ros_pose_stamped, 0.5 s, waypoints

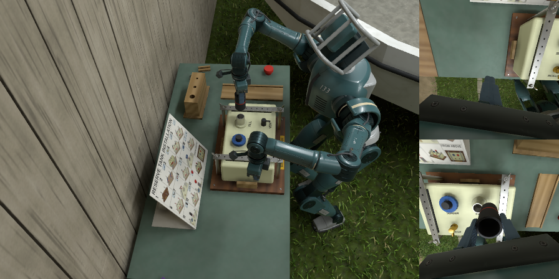R 435 -96 286, 0 -1 -100, -9 -100 1, 47. L 491 331 291, 0 0 -100, -51 -86 0, 0. Base. Camera 761 1151 1593, -8 -62 -78, -97 22 -8
right_pose: {position: {x: 0.4353, y: -0.0963, z: 0.2863}, orientation: {x: 0.999, y: -0.043, z: -0.001, w: 0.003}}
right_gripper: {position: 0.0465}
left_pose: {position: {x: 0.4906, y: 0.3309, z: 0.2911}, orientation: {x: 0.964, y: -0.267, z: -0.002, w: 0.001}}
left_gripper: {position: 0.0000}
base: {forward: 0.0000, left: 0.0000, turn_left: 0.000}

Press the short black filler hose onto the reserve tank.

right_pose: {position: {x: 0.4343, y: -0.0612, z: 0.2828}, orientation: {x: 0.999, y: -0.043, z: 0.000, w: 0.000}}
right_gripper: {position: 0.0366}
left_pose: {position: {x: 0.4908, y: 0.3303, z: 0.2910}, orientation: {x: 0.964, y: -0.267, z: -0.002, w: 0.001}}
left_gripper: {position: 0.0001}
base: {forward: -0.0001, left: 0.0000, turn_left: 0.000}
